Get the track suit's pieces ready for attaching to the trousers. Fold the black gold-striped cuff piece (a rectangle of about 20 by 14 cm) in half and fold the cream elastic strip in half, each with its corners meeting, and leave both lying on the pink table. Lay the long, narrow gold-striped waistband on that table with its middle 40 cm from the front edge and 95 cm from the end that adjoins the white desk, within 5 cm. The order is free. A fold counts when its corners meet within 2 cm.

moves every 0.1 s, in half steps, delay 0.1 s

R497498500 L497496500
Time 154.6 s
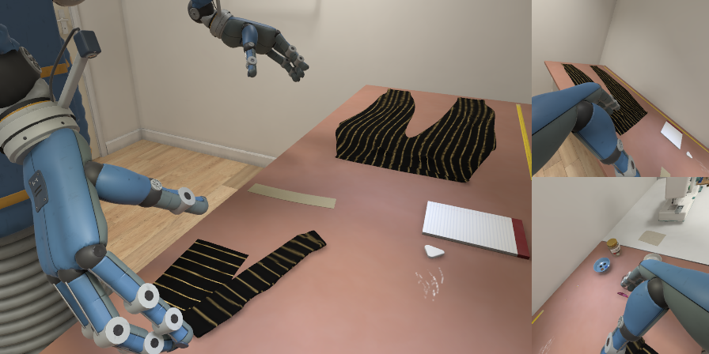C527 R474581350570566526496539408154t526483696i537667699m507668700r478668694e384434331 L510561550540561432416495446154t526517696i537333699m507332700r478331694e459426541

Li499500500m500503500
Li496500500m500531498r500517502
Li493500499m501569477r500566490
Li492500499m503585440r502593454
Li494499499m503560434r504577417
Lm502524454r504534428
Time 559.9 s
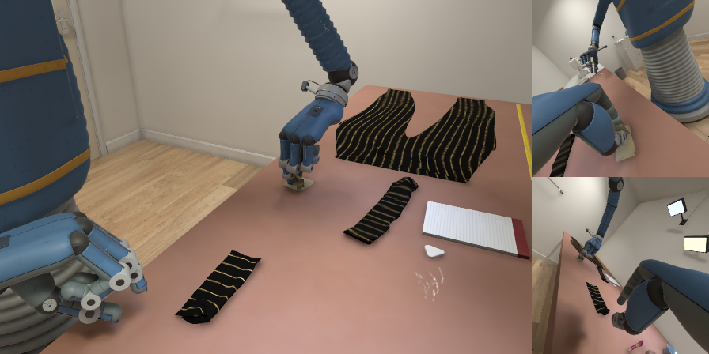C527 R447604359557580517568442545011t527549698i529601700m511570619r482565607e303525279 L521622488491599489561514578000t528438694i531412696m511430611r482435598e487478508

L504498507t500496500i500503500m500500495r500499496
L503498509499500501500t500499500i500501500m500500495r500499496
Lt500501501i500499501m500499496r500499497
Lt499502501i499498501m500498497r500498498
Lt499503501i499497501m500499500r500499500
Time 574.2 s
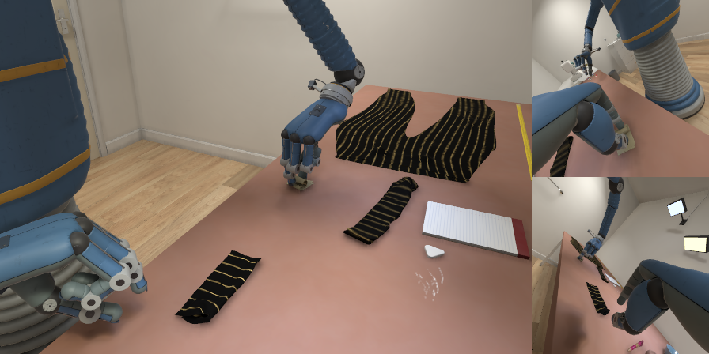C527 R447604359557580517568442545011t527549698i529601700m511570619r482565607e303525279 L523621490492599491567512573002t526445698i529405701m511430619r482436607e487480506

L504502507t501493498i502512497m500501495r500500495e505536514
L505502509497500503500m500501495r500500495
L504502507497500503500m500500495r500500495
L505500509496500504500t501497499i500504499m500500495r500500495
L507502510494500505500t501498499i500503499m500500495r500499496
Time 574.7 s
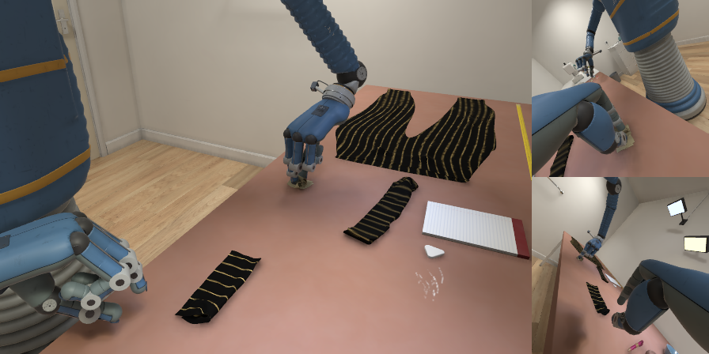C527 R447604359557581517568442545011t527549698i529601700m511570619r482565607e303525279 L524622491490599489567515572000t526441697i531413699m511430613r482435600e487483509

L507502513494500505500t501500500i500502499m500500495r500499496
L507502513493500504500t501501501i500501500m500499496r500498497
L505504512493500504500m500499499r500499500
L504504510m500500502r500500502
L503504509496500504500m500500504r500501503
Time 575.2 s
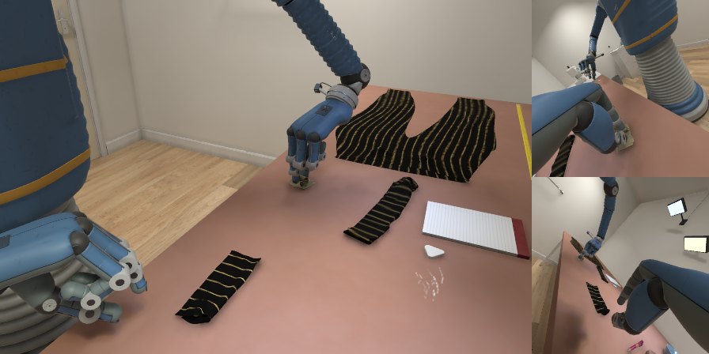C527 R447604359557580517568442545011t527549698i529601700m511570619r482565607e303525279 L525622492487598485567520571000t526440697i530411700m511429606r482433594e488488512

Lm500500504r500501504
Lm500500504r500501504
Li500502500m500501504r500500504
Lt500504501m500500504r500500503
Lm500500503
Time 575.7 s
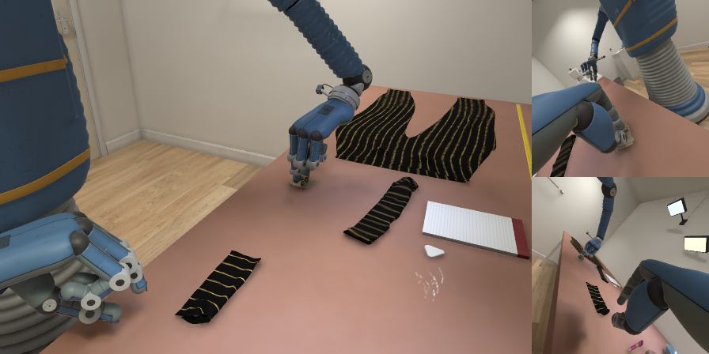C527 R447604359557580517568442545011t527549698i529601700m511570619r482565607e303525279 L526622493485597483567523571000t526439697i530411701m511430613r482435600e488491513

L497504503501500499500t501503501m500500502r500501502
L496504498504500496500t501508502i500497500m500500502
L496504496507500493500t500517502i498486500m500500503r500501503
L493504493509500492500t500524501i497478500m500500504r500500503
L490504493510500490500t500525502r500500503
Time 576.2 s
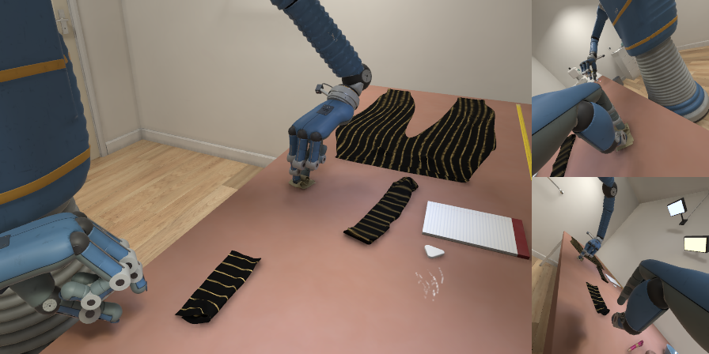C527 R447604359557580517568442545011t527549698i529601700m511570619r482565607e303525279 L526622493486598485567521571000t526440696i529406701m511430617r482436604e488489512

L488504492510500490500t500524502i499489499
L488504492509500492500t500522502
L488506492509500492500t500520502
L488506492509500495500t501517502
L489506494
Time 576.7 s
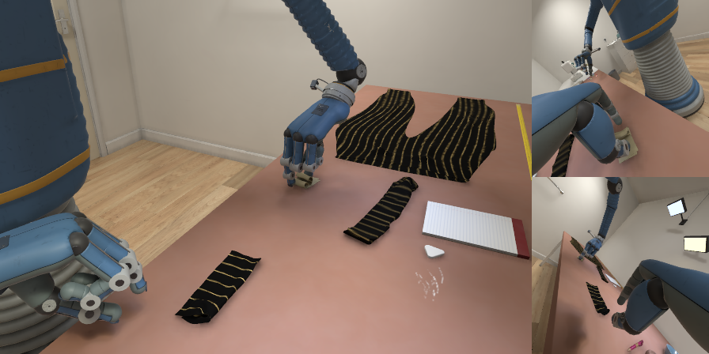C527 R447604358557580517568442545011t527549698i529601700m511570619r482565607e303525279 L525621491493599491568511573029t526463697i527387700m511430620r482436607e487480507

L489506497504500499500
L489506497
L489504497t501505501
L490504495t501503501
L490504495499500501500t502500501
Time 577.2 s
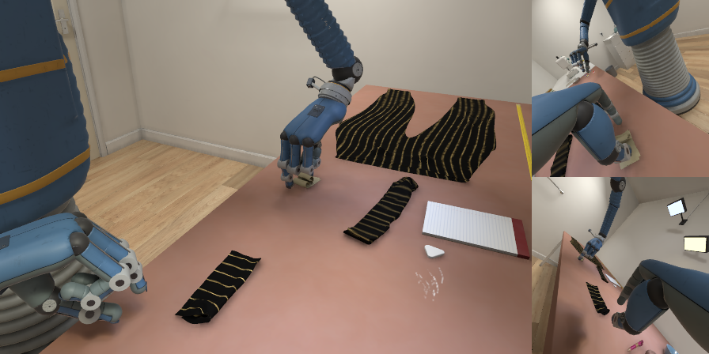C527 R447604358557580517568442545011t527549698i529601700m511570619r482565607e303525279 L524622490496600495568506573037t526471698i527387700m511430620r482436607e486476503

L490504495t502498501
L489506494499500501500t502496500
Lt502494500
Lt502492499
L493504498t502492499
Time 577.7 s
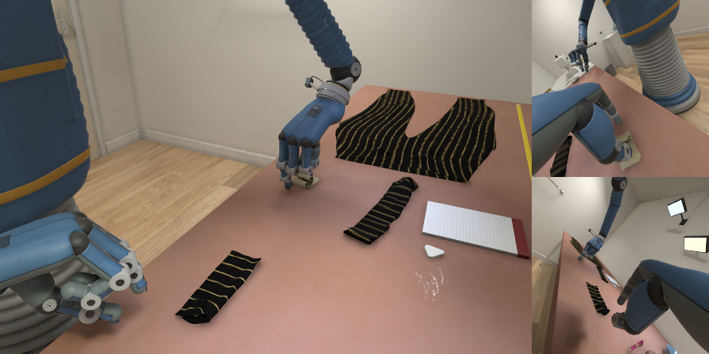C527 R447604359557580517568442545011t527549698i529601700m511570619r482565607e303525279 L523622489497600496568505573038t526472699i527387700m511430620r482436607e486474502

Lt501492499
Lt501493499
hold
Lt500496500
hold
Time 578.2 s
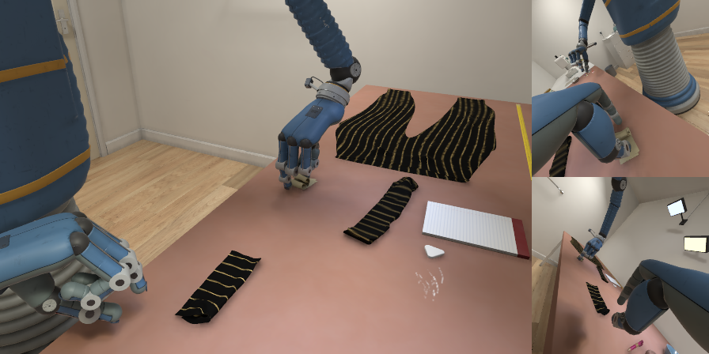C527 R447604358557580517568442545011t527549698i529601700m511570619r482565607e303525279 L522622489497600496568505573029t527463698i527387700m511430620r482436607e486475502

hold
L501498504490500510500t500499500
L505494512479500519500
L511490517469500529500t500501500
L513486520463500534500t499501500
L509488519469500529500t499502500
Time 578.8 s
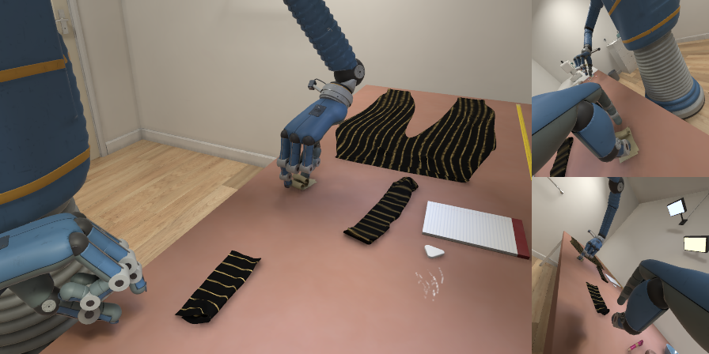C527 R447604358557580517568442545011t527549698i529601700m511570619r482565607e303525279 L523621489490599489568515572027t527461698i527387700m511430620r482436607e487481507

hold
Lt499503501
Lt500504501
Lt500505501
hold
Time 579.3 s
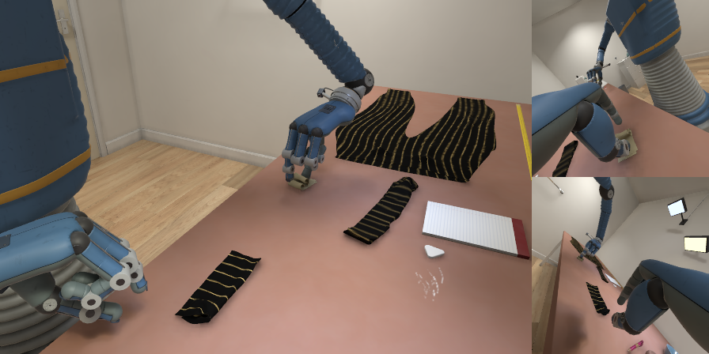C527 R447604359557581517568442545011t527549698i529601700m511570619r482565607e303525279 L524619490478595476565533569027t526461698i527387700m511430620r482436607e488496515

Lt500500501i500503500
L497498503t500496500i500505500
L498496504t500495500i500505500
L500498506t501495500i501506500
L500496506t501496500i501506500
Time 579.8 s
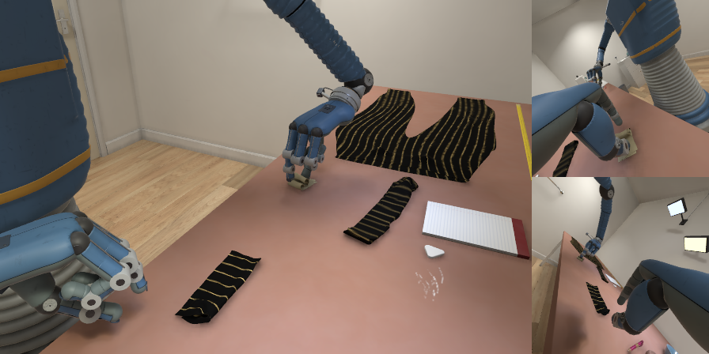C527 R447604359557580517568442545011t527549698i529601700m511570619r482565607e303525279 L524619490478595476565532569023t526459698i528390700m511430620r482436607e488496515

L503498506t500496500i500505500
L503498506t500496500i500505500
L503498506t500496500i500505500
L503500506t500495500i501506500
L503500506t500495500i501506500
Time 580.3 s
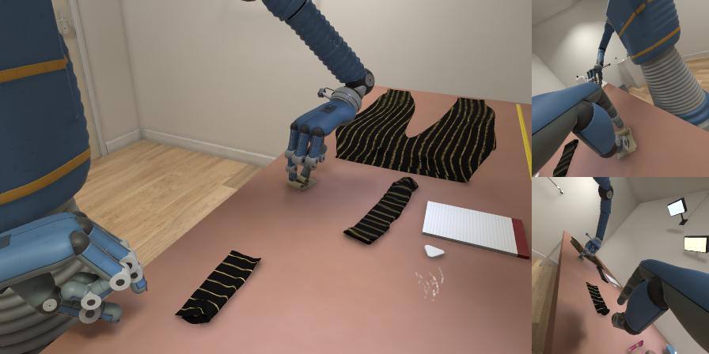C527 R447604359557581517568442545011t527549698i529601700m511570619r482565607e303525279 L525620492478595476565533569012t526452698i528399700m511430620r482436607e488498516

L501500507t500495500i501506500
L504500507t500495500i501505500
L504500507t500495500i501505500
L504500507t500495500i500505500
L504502507t500495500i500505500
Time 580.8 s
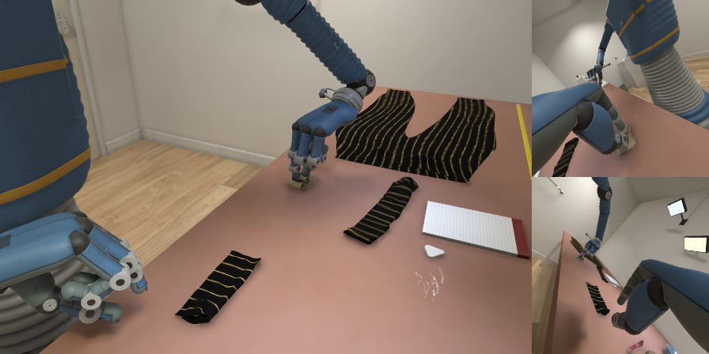C527 R447604359557581517568442545011t527549698i529601700m511570619r482565607e303525279 L526620493478594476565533569000t527445698i530407700m511430620r482436607e488501517

L504500507t499495500i500506500
L503500506t500495500i501506500
L501500504t500495500i501507499
Lt500494500i501504499
Lt500493499
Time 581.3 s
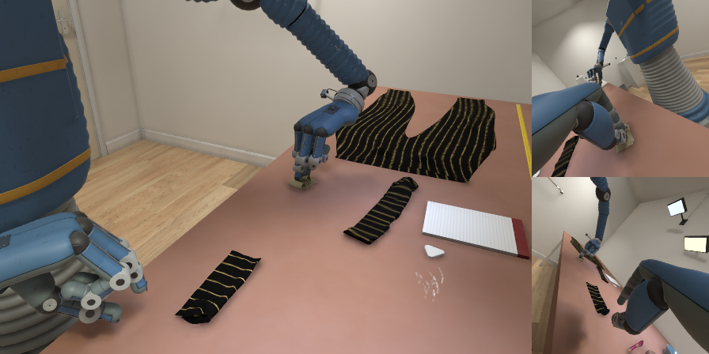C527 R447604359557580517568442545011t527549698i529601700m511570619r482565607e303525279 L527621494477594476565533569000t526438699i530412702m511430620r482436607e488503517

Lt500493498i501510497m500500499r500500499
Lt501488496i502516495m500500495r500500496
Lt501483494i503520493m500501495r500500495
L496500501m500501495r500500495
Lm500500495r500500495
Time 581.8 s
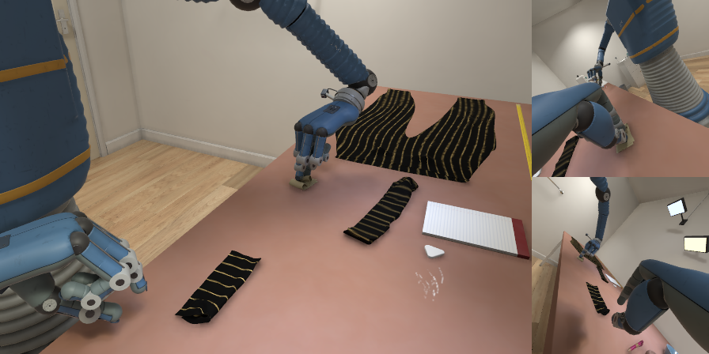C527 R447604359557580517568442545011t527549698i529601700m511570619r482565607e303525279 L527621494478595476565533569000t526439699i530414701m511430616r482435603e488504518

Lm500500495r500500495
L496494501m500500495r500499495
L496484498501500499500m500500495r500499496e498492504
L494474497503500497500m500500495r500499496e503478497
L495466494504500496500m500500495r500499496e503462494
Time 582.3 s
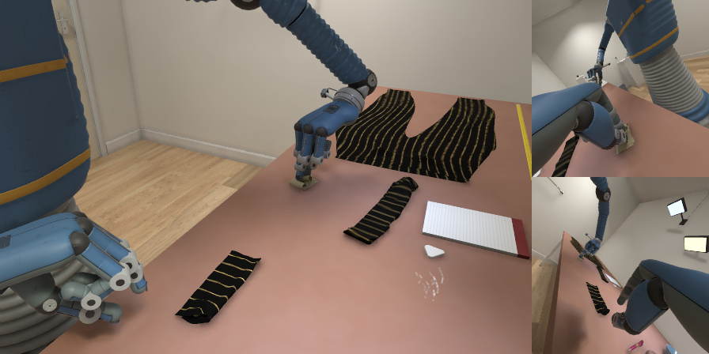C527 R447604359557581517568442545011t527549698i529601700m511570619r482565607e303525279 L527621495478595476565532569000t526440699i531416700m511431608r482435595e488503518

L490458490504498496500m500499496r500499497
L484452482506496495500m500498497r500498498
L476446474507494493500m500498498
L469440466509494492500r499498499
L465436462512492492500
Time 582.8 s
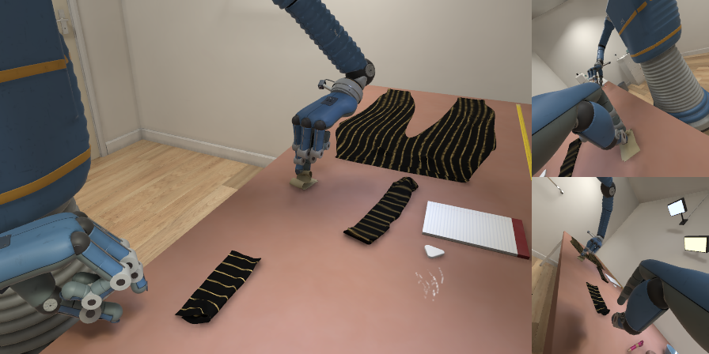C527 R447604359557581517568442545011t527549698i529601700m511570619r482565607e303525279 L526614493482596479564528571000t526441699i531417700m511429602r482432591e488488516

L462434459512492492500
L462434459510492493500
L463432460510492493500e476404468
L466432466509492495500
L470430471510492496500
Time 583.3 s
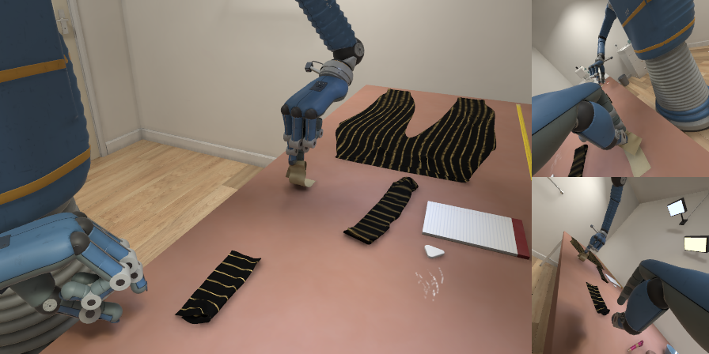C527 R447604359557580518568442545011t527549698i529601700m511570619r482565607e303525279 L520604485489598485562519576000t526441700i531417700m511428601r481431590e484464510

L473430473510492496500
L476428474510492496500
L478432477507492496500
L480440478507492496500
L484454485
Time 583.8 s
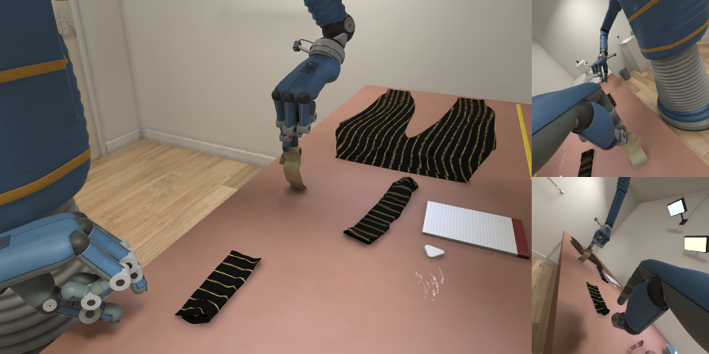C527 R447604359557581517568442545011t527549698i529601700m511570619r482565607e303525279 L516591480494599490558511581000t526441700i531417700m511428601r481431590e477447505

Le492484491
L494484497
hold
hold
hold
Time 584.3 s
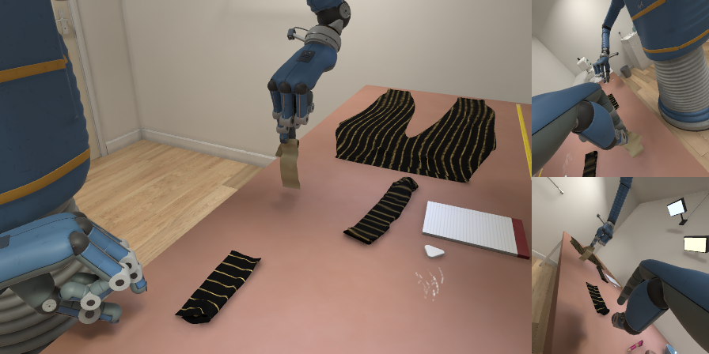C527 R447604358557580517568442545011t527549698i529601700m511570619r482565607e303525279 L514586479495600493556509583000t526441700i531417700m511428601r481431590e474440503

hold
hold
hold
hold
hold
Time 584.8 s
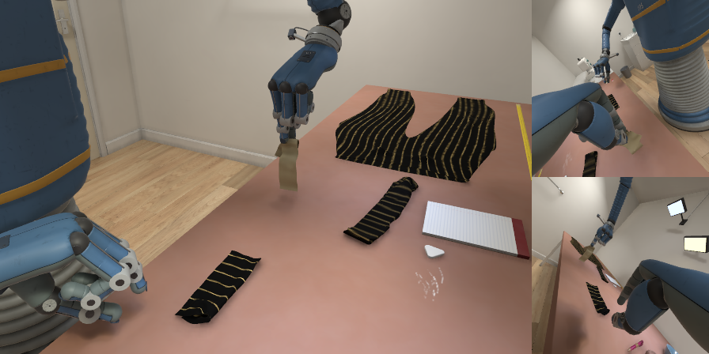C527 R447604359557580517568442545011t527549698i529601700m511570619r482565607e303525279 L514586479495600492556509583000t526441700i531417700m511428601r481431590e474440503

hold
hold
hold
hold
hold
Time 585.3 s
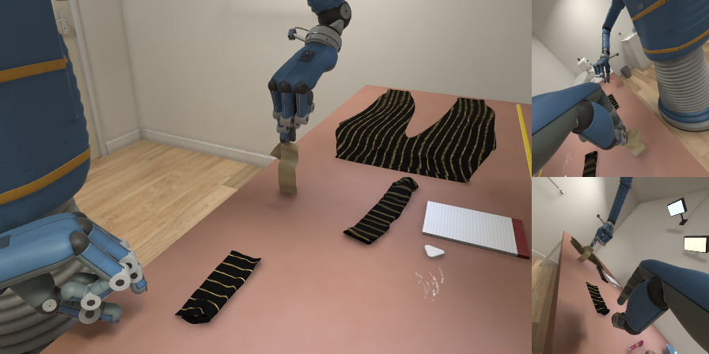C527 R447604359557580517568442545011t527549698i529601700m511570619r482565607e303525279 L514586479495600492556509582000t526441700i531417700m511428601r481431590e474440503

hold
hold
hold
hold
hold
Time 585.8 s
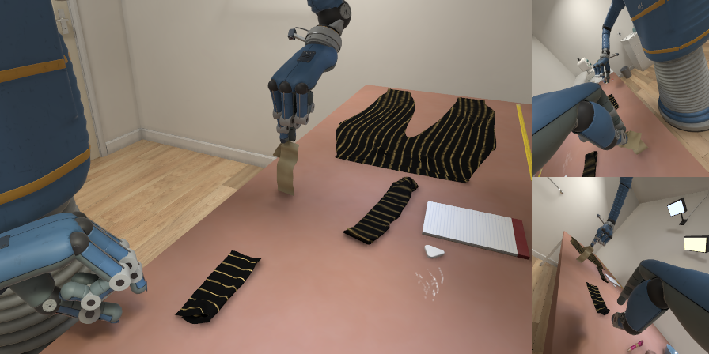C527 R447604359557580517568442545011t527549698i529601700m511570619r482565607e303525279 L514586479495600492556509582000t526441700i531417700m511428601r481431590e474440503

hold
hold
hold
hold
hold
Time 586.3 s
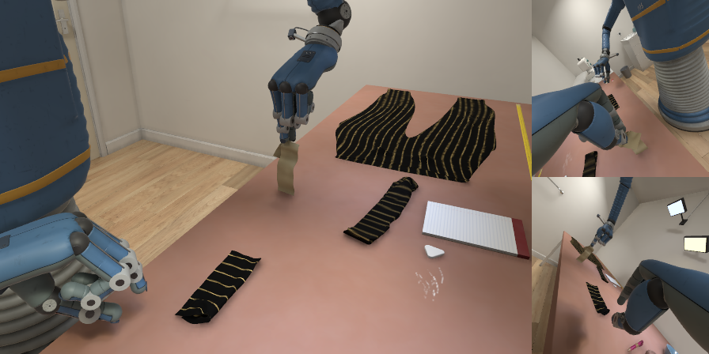C527 R447604359557580517568442545011t527549698i529601700m511570619r482565607e303525279 L514586479495600492556509582000t526441700i531417700m511428601r481431590e474440503

hold
hold
hold
hold
hold
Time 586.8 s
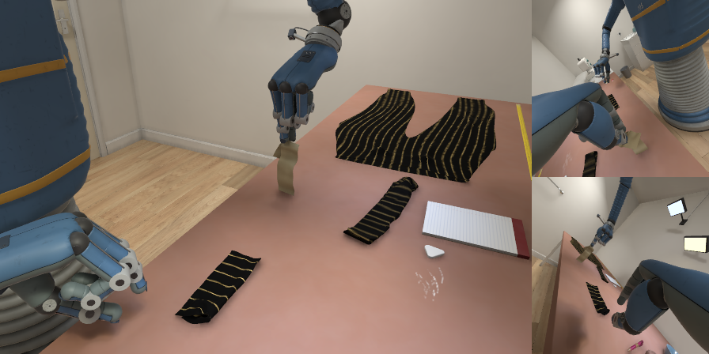C527 R447604359557580517568442545011t527549698i529601700m511570619r482565607e303525279 L514586479495600492556509582000t526441700i531417700m511428601r481431590e474440503

hold
R508496517503500500500t500504500i500495500 L503506509496496501500
R520496536 L508516517491492505500
R537494567507502502500t500504500i501495500 L516530532486488508500
R552494591507504502500t500504500i501495500 L521540540483488511500
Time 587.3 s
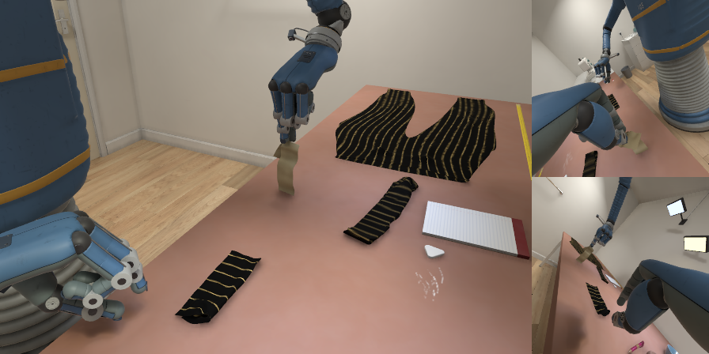C527 R447604360557580518568442545006t527552698i529597700m511570619r482565607e304525279 L514586479494599491555510583000t526441700i531417700m511428601r481431590e475441505

R564492610510504502500t500504500e637506512 L525544550483490511500
R569492621511504503500t500504500e646516523 L525544553483494511500
R572492627513504502500t500501499i500498499 L525542556483496508500
R574490630513504502500t500504498i501494498m500500497r500500497 L526540555483498508500
R573492632513504502500t500501500i500499500m500499500r500500499 L525538553484498506500
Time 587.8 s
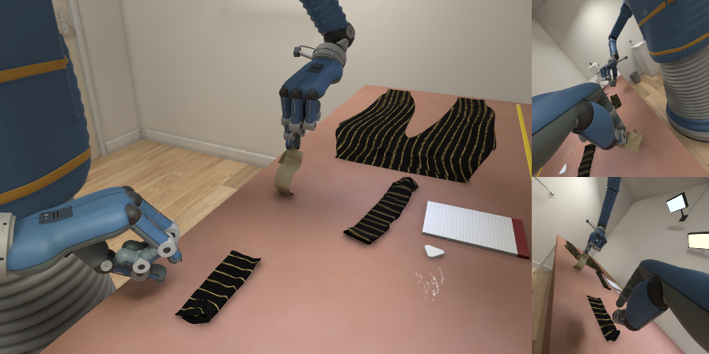C527 R459604379556580522570440539000t527557698i530592700m511570619r482565607e327526281 L519594487488597480549523584000t526441700i531417700m511428601r481431590e482456516

R576488632513504502500t500504499i500496499m500500498r500500498e641536561 L525536553486500508500
R573490632514504501500t500507498i501493498m500499495r500500495e632542569 L522532550487500507500
R576490632514506501500t500509497i501491497e625546575 L521528549487500507500
R573488632514504501500i501495498m500500495r500500495e620546582 L520526545488498505500
R574488633514506501500t500502500i500499500m500500495r500501495 L518522543488498505500
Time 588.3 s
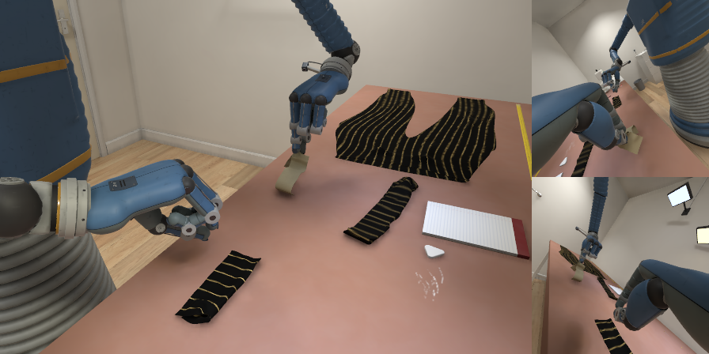C527 R474603404555579528572438532000t527563696i531585698m511569614r482565601e353532291 L524601496482594470547535581000t526441700i531417700m511428601r481431590e486474526

R574488633514504501500t500496502i499505502m500500495 L518520540490498504500
R574490633516504499500m500500495r500501496e604548600 L516518537490500504500
R574490630516506499500t500496502i499506502m500500506r500499509e596550607 L510512526
R574490630516506499500r500499509e589550611
R573492629516506499500r500499509e583550616
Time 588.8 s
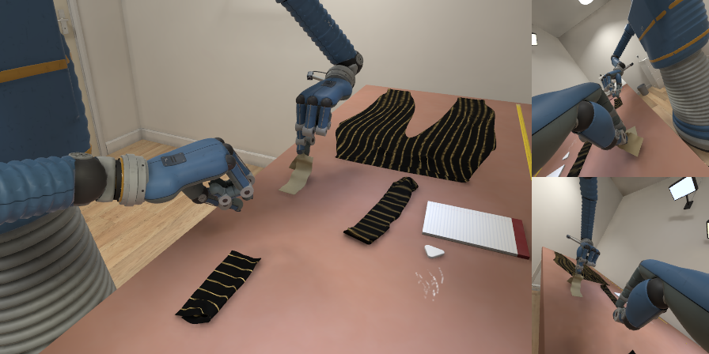C527 R488602429554577533574437524000t527559698i530590700m511569609r482565597e374539307 L528606504478591464546542578000t526441700i531418700m511428601r481431590e486489532

R570496626513506499500m500500504r500500504e576548620
R565502614513504499500m500500504e565546614
R560506603e554542608
R553512590m500501502e547536601
R549516583503502497500e540534599
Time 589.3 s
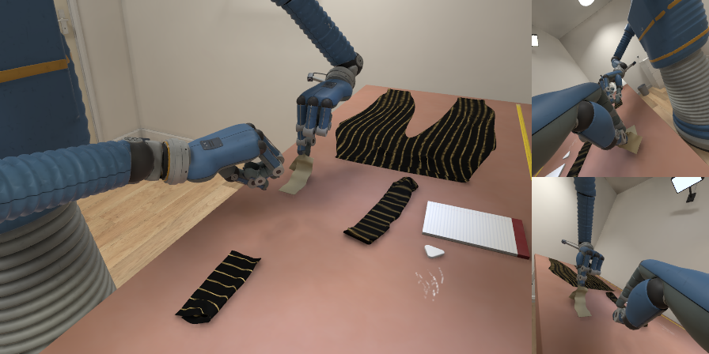C527 R502602452554575538575437517000t527558698i530592701m511569618r482564607e388546327 L528606504479591463546543578000t526441700i531418700m511428601r481431590e486490533

R548520578e536532598
R547524577e532532599
R545528575
R544528571
R537526564
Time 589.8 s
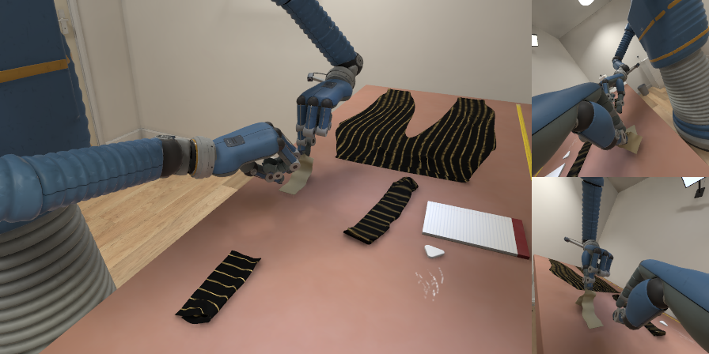C527 R512607468555574538575436516000t527558698i530592701m511570619r482564607e395551344 L528606504479591463546542578000t526441700i531418700m511428601r481431590e486490532

R531522554
R519512535 L496494498
hold
hold
hold
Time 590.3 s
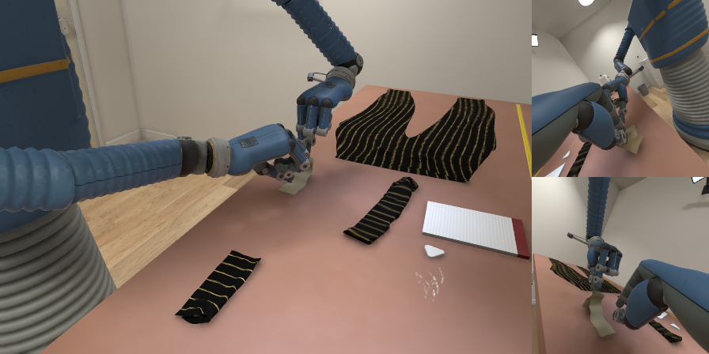C527 R518611477555574538575436516000t527558698i530592701m511570619r482564607e398554357 L528606504479591463546542578000t526441700i531418700m511428601r481431590e486489532

R499498499
hold
hold
hold
hold
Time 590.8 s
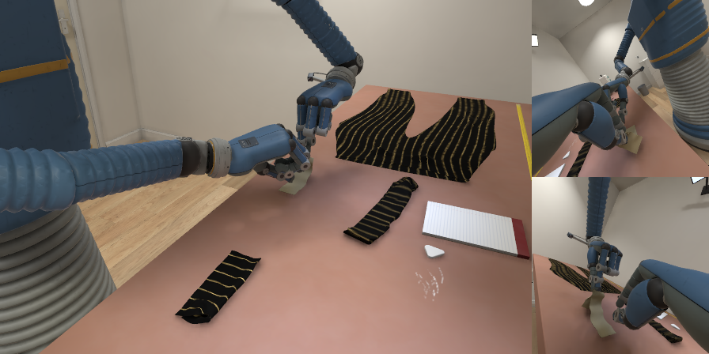C527 R518612478556574538575436516000t527558698i530592701m511570619r482564607e398554357 L528606504479590463546543578000t526441700i531418700m511428601r481431590e486490532

hold
R496498498
R494508503
R493518507e492522524
R491530511
R490536512
R493532510
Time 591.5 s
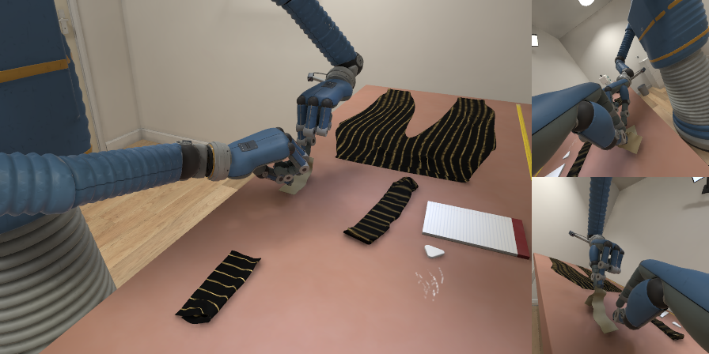C527 R518615479555574538575436516000t527558698i530592701m511570619r482564607e397556358 L528606504479591463546543578000t526441700i531418700m511428601r481431590e486489532

R493528507
R496520501
R496516501
hold
R497506500
